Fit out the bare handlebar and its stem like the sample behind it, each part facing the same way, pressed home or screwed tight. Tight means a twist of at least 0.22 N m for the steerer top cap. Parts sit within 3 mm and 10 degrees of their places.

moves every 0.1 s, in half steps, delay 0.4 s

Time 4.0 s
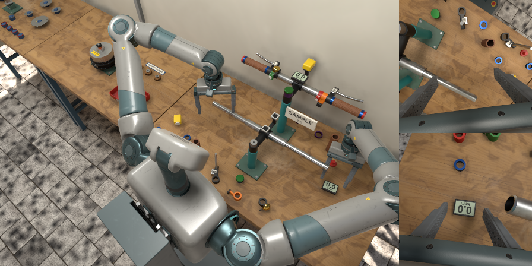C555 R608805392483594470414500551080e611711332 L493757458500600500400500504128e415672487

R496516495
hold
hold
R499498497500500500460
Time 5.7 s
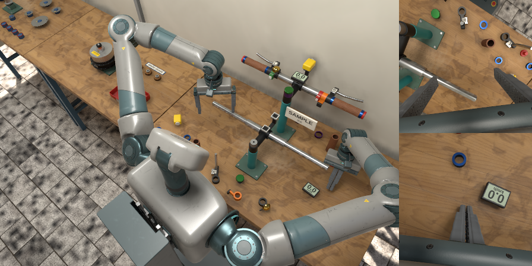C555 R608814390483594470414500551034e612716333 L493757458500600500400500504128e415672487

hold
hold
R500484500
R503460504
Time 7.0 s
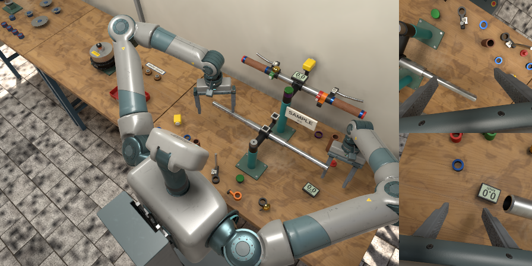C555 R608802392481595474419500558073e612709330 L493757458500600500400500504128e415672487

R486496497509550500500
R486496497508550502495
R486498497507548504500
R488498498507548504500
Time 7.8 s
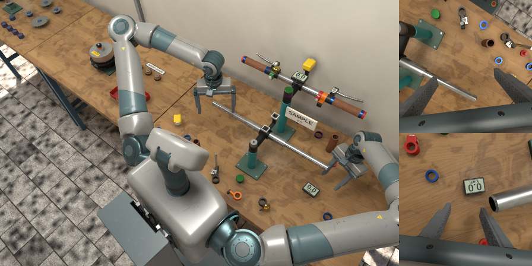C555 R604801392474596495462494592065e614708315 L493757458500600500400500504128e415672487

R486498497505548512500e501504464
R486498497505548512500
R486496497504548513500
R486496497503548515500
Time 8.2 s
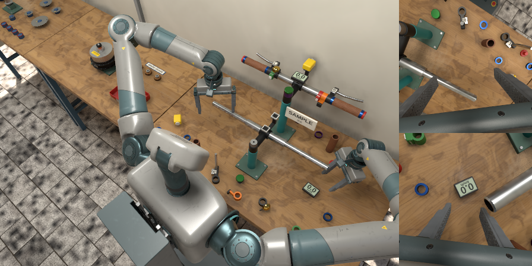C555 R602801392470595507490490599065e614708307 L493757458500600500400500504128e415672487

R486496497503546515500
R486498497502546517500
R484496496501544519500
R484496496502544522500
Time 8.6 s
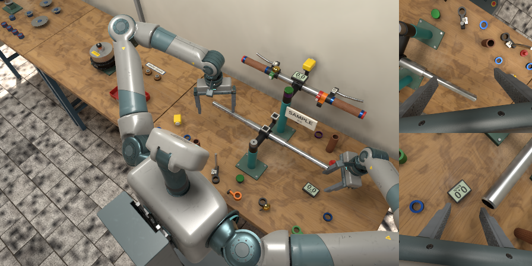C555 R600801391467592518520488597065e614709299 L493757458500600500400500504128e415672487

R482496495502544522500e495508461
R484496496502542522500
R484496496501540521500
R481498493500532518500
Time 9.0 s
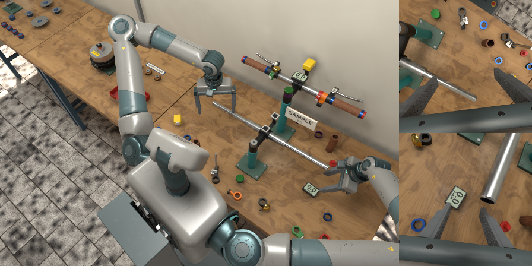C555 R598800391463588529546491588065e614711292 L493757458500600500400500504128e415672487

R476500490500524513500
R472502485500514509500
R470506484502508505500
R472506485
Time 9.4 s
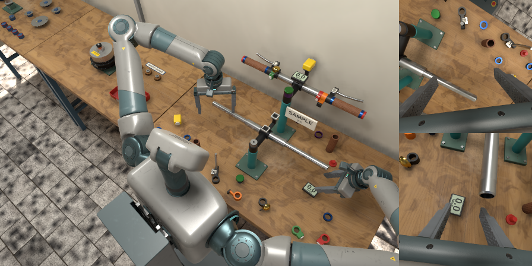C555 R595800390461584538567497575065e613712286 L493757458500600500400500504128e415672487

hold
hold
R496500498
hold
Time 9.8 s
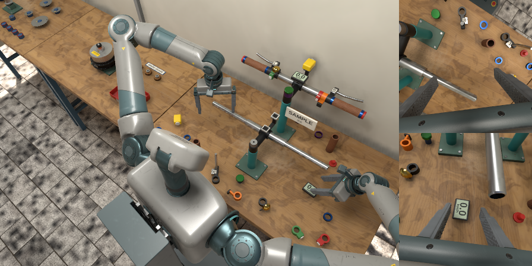C555 R591801388460582541572500570065e612714281 L493757458500600500400500504128e415672487

hold
R494522503
R489544508498502499500
R485556510e509516534
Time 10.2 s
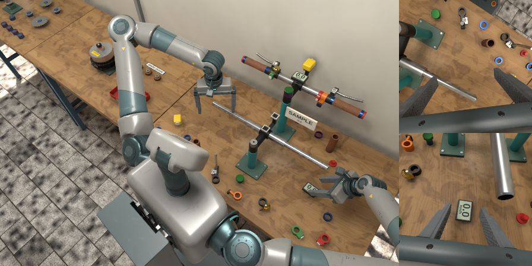C555 R590802388460582541572500570065e612714281 L493757458500600500400500504128e415672487

R485552510
R489540508
R491530504
hold
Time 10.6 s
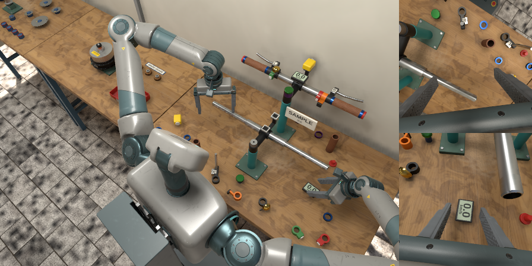C555 R588808389460582541572501569065e613716284 L493757458500600500400500504128e415672487

R497506501
R497500501
R497498501501500498460
R497498501501500498460
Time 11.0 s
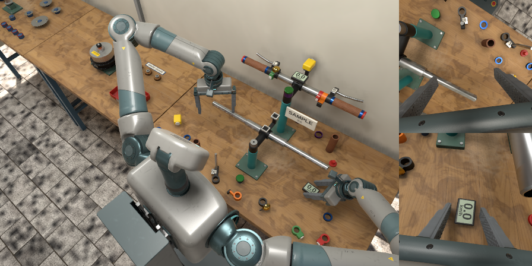C555 R587814390460582541572500569065e614718287 L493757458500600500400500504128e415672487

R498498499500500500460
R498498499500500500490
R498498499500500500490
R498498499500500500490
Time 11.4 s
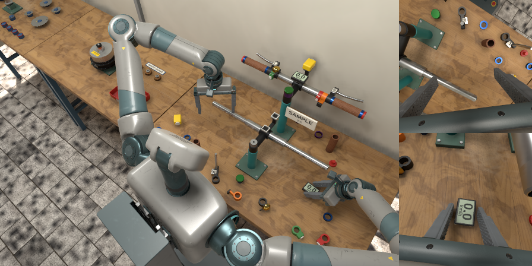C555 R587814390461582541572500569043e614718287 L493757458500600500400500504128e415672487

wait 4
R498476499
R498454499
R494432495497500510500
R488422489493500521500
R480418483489500535500e497490492
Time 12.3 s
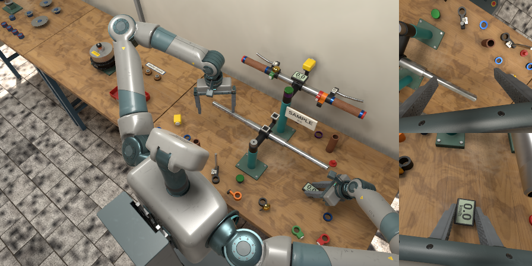C555 R587814390460582541572500569043e614718287 L493757458500600500400500504128e415672487

R472416476487498543500
R464416470485498546500
R458418464485498546500
R453418460485498546500
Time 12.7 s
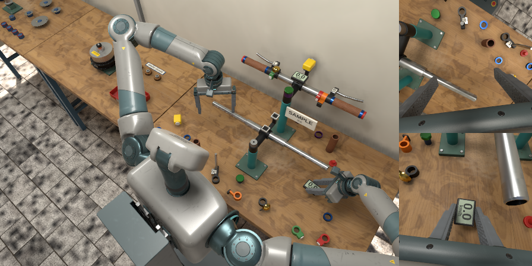C555 R586803389455580539572507569043e613715284 L493757458500600500400500504128e415672487

R448416457485496546500
R442412456485496546500e497496492
R436406455483496545500
R426398457484494544500
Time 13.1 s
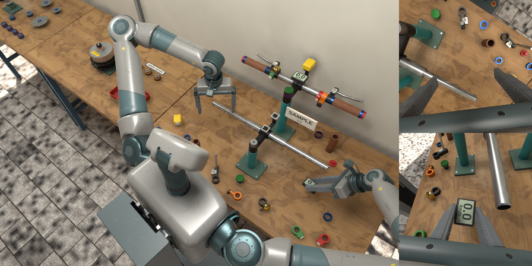C555 R580789384435569532567532567043e612715282 L493757458500600500400500504128e415672487

R416390463487494538500
R409388480492494528500
R407392501496496516500e497468505
R412404535501496503500e503454529
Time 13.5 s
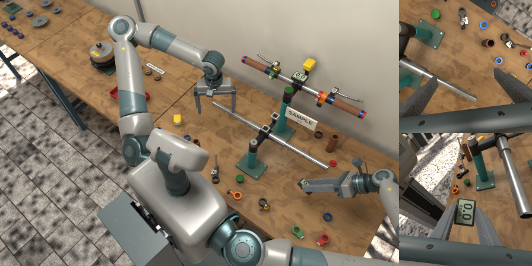C555 R571774376418552525554554564043e611714279 L493757458500600500400500504128e415672487

R419416564507498490500e506442557
R433436589512498477500e508438576
R446454603518500466500e503428590
R461470606520500461500e497426593
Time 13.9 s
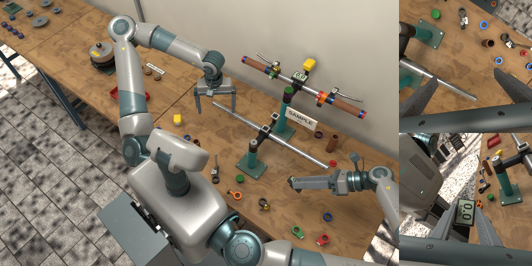C555 R556756374411540520543565563043e611709278 L493757457500600500400500504128e415672487

R472480605520500457500
R483490597521500455500
R489496594520500454500
R494502589520500454500
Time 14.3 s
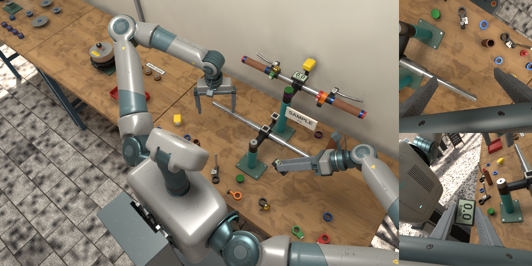C555 R545745389417551522551554568043e611697292 L493757458500600500400500504128e415672487

R498506587519498456500
R500510586519498456500e461422579
R502512587516498456500e456424585
R502518596513498466500e459446596
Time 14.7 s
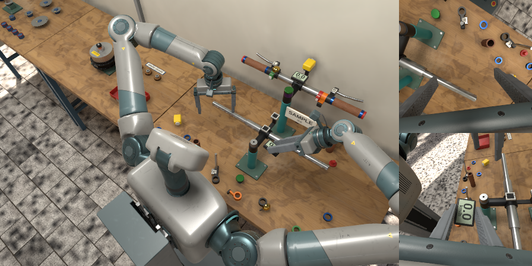C555 R542744406432568528561530573043e608684307 L493757458500600500400500504128e415672487

R502526605509500478500e469478606
R501538598
R501546580
R501544550501500498500
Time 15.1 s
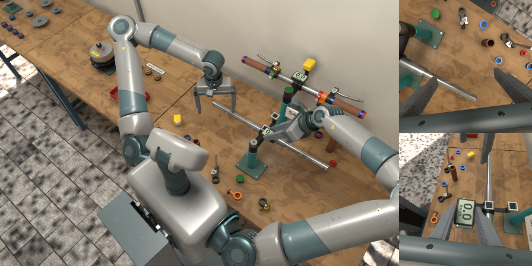C555 R542746421451580535565507576043e601672321 L493757458500600500400500504128e415672487

R502538526
R500522509
hold
R499502497
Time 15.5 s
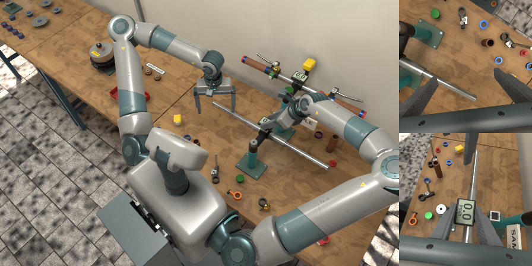C555 R542753437456582537565500576043e598674336 L493757458500600500400500504128e415672487

hold
hold
hold
hold
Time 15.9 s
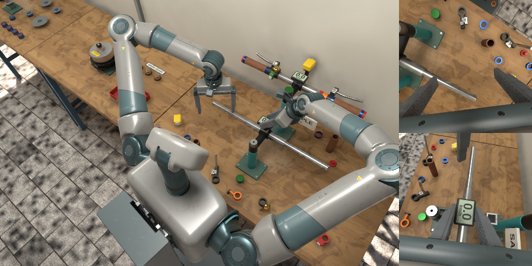C555 R542757440457582537565500576043e598675338 L493757458500600500400500504128e415672487

hold
hold
R500498496
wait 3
R499508497
R499520497502500501500
R502526496
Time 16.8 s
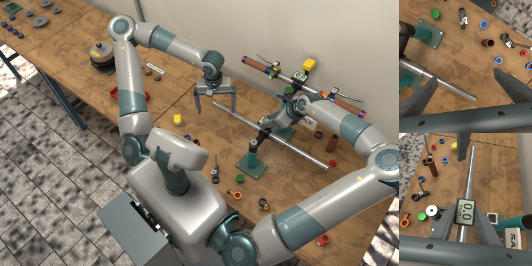C555 R542757440457582537565500576043e598676338 L493757458500600500400500504128e415672487

R502524496
R502516496
R499514497
hold
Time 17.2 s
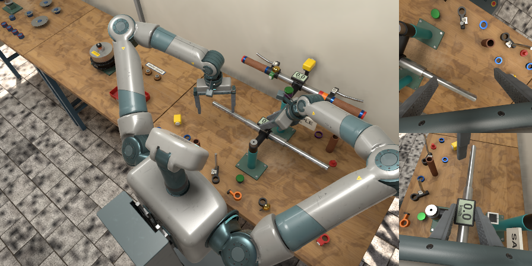C555 R542760440456582537565500576043e599677339 L493757458500600500400500504128e415672487

hold
hold
hold
R499506497
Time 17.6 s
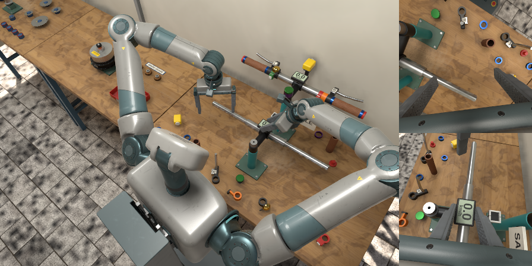C555 R542763440456582537565500576043e600679339 L493757458500600500400500504128e415672487

R499516497
R499522497
R500528496
R500536496
R499542497
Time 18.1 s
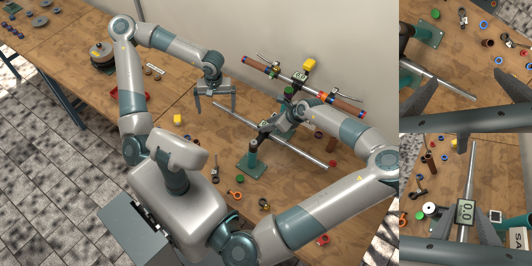C555 R542763440456582537565500576043e600679339 L493757458500600500400500504128e415672487

R499542497
hold
hold
R500526496e493498514
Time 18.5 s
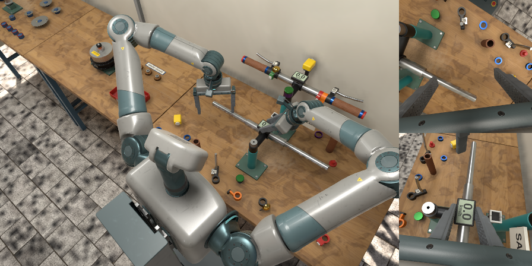C555 R542764440456581539565499576043e601680339 L493757457500600500400500504128e415672488

R500510496
R500500496
R498492495
R498490495
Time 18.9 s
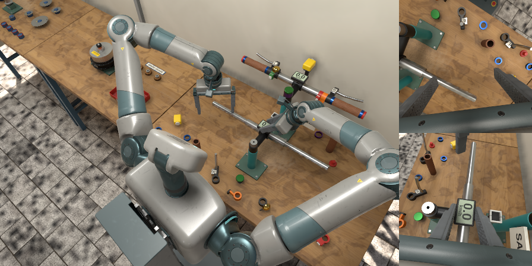C555 R542764440456581539565499576043e601681339 L493757457500600500400500504128e416672488

hold
hold
hold
hold
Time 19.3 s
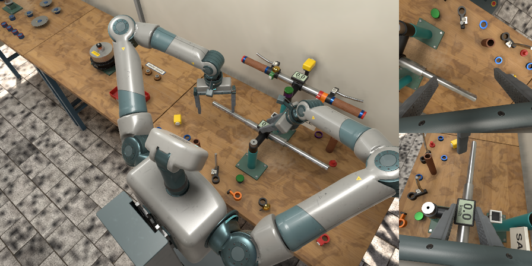C555 R542764440456581538565500576043e600679339 L493757458500600499400500504128e415672487

R500490496498500499510
R500490496498500499508
R501492494 L496500500502500501460
R505478494 L480504512502500501460
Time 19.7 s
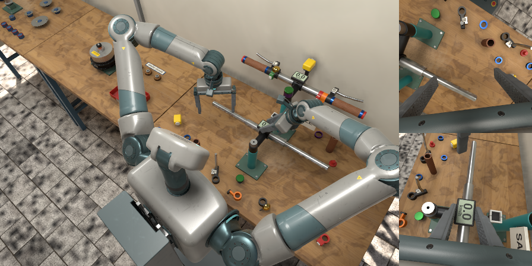C555 R542764440456582538565500576043e600679339 L493757458500600500400500504128e415672487

R513454489 L458510528500500500460
R516434482 L432530544500500500469
R520428470499500497500 L414548557500498500478e400596522
R532450442495500493500 L404566563e391614519
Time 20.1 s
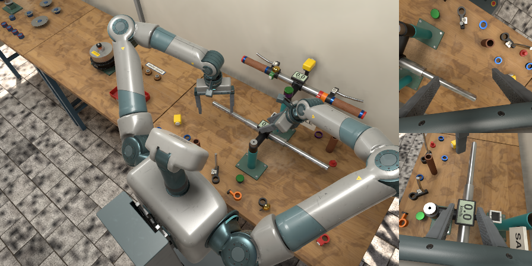C555 R543761439456582537565500576051e599678339 L492757458500600500400500504089e414672487

R546476411489500487500 L402576566500496500500e388628511
R559502387484500483500 L403580564502494501500e391620497
R564514373483500480500e499472416 L404582563502494501500e395618486
R566520370482500479500e497478415 L407584562502494501500e400610475
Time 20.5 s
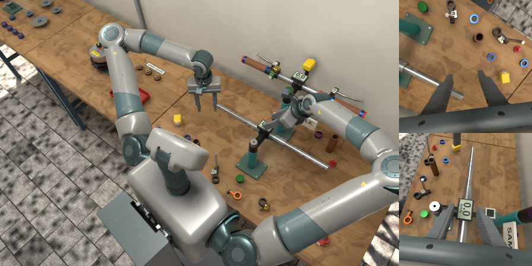C555 R547751435458583537565500576051e600674331 L479764467500600500400500504057e398686490

R564522373481500481500e496482421 L407586562502494501500
R557522387484500483500e497492433 L409588561502494501500
R547520405485498485500 L414586557502494501500
R534516425489498490500e505510455 L427578550504494502500
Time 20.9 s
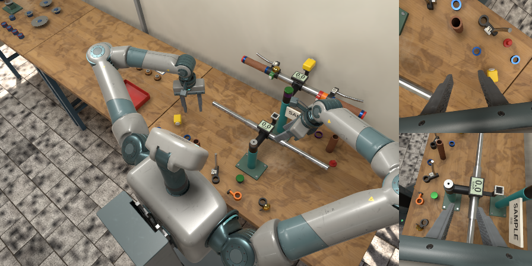C555 R557752415467590529565499576051e600669316 L463778479501600499400501501057e378707488

R526510446492500494500e512522468 L441570539
R515506467496500495500e512522481 L458556528502496501500
L474542516
L486524506
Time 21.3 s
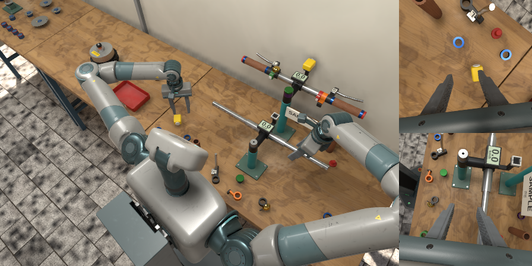C555 R566756399475594522565500576051e600668304 L448793489501600499400501497057e363721481

L495510502502500501500
R499498497
hold
hold
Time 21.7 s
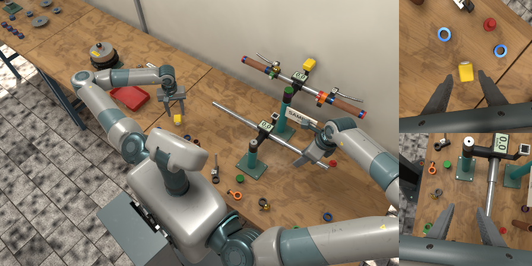C555 R568756395477595520565500576051e601671301 L443802493500600500400500495057e359725477

hold
hold
L499496497
hold
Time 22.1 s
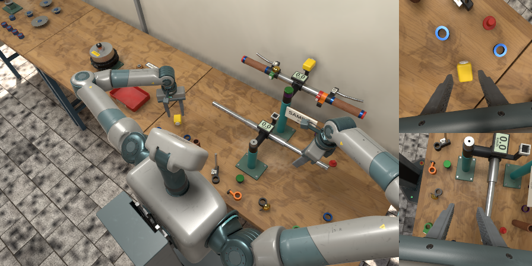C555 R568756395477595520565500576051e601670301 L442802493500600500400500495057e359725478

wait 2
L501522498
L501546498500502500500
L501558498
L498554499
L498540499500502500500
L499528497
L499516497
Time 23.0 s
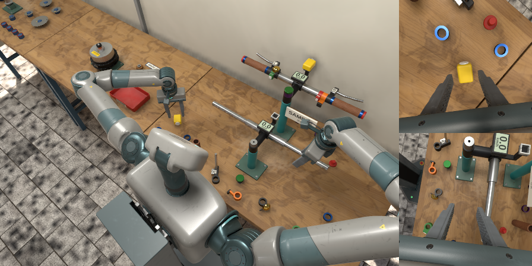C555 R568756395477595520565500576051e601670301 L443807493500600500400500496057e360725478

hold
hold
L501498498501500498460
L501496498500500500460
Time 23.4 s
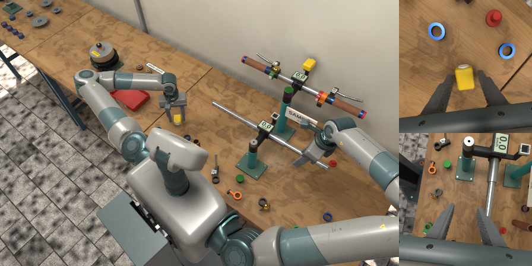C555 R568756395477595520565500576051e601670301 L442814493500600500400500497057e362725479

L499496497500500500460
L499496497500500500490
L499498497500500500490
L499498497500500500490
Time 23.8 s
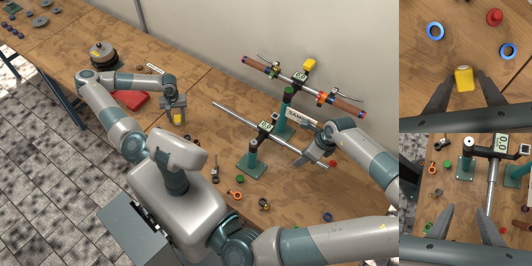C555 R568756395477595520565500576051e601670301 L442815493500600500400500497037e361725479

hold
hold
L501496498
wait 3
L499476497
L503452495502498501500
L514426487500488500500
L527412478500476500500
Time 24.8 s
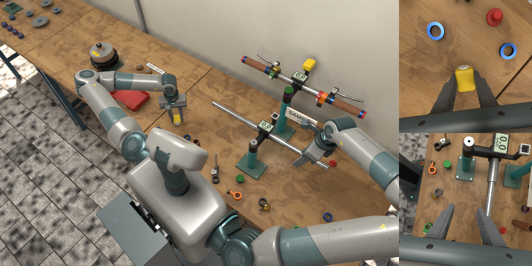C555 R568756395477595520565500576051e601670301 L442815493500600499400500497037e362725479

L546408468500464500500
L560410459500458500500
L571416456500454500500
L573422455500452500500
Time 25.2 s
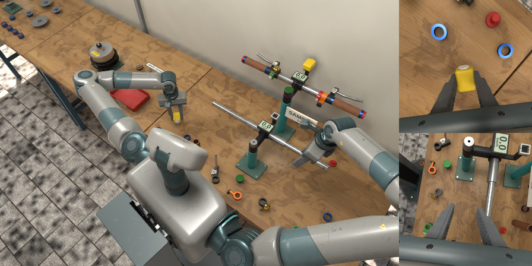C555 R568756395477595520565500576051e601670301 L444807492500600500400500493037e361724479

L572428457498452499500
L572432457498452499500
L571438458498450499500
L572440461500450500500
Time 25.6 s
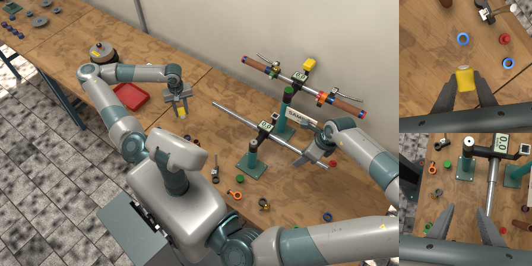C555 R568756395477595520565500576051e601670301 L454792486500600500405500469037e371717485

L573444464500450500500
L573446464500452500500
L573450464498452499500
L572452466499452497500e583444510
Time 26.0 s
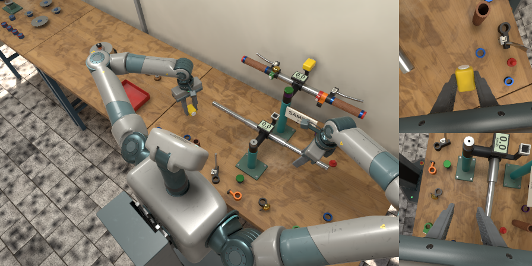C555 R568756395477595520565500576051e601670301 L466781480500600500418500443037e384708491

L572454466501450498500
L574454466501450498500
L573458468500452500500
L575460469500452500500
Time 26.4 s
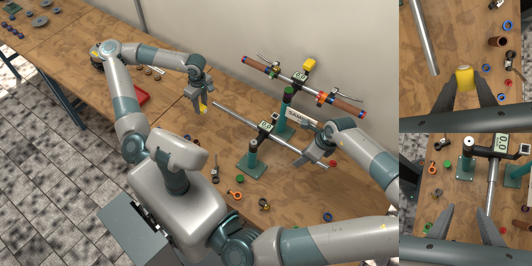C555 R568756395477595520565500576051e601670301 L479772474499600500438499422037e399699495

L575462469500452500500
L575462469499452497500e581452488
L576464472499452497500
L576466472501450498500
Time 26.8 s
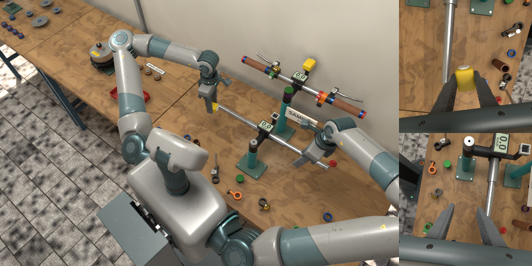C555 R568756395477595520565500576051e601670301 L492765469500600500463500407037e413690495

L577468473501450498500
L580470472501452498500
L584472474501452498500
L584474474500452500500e587466471
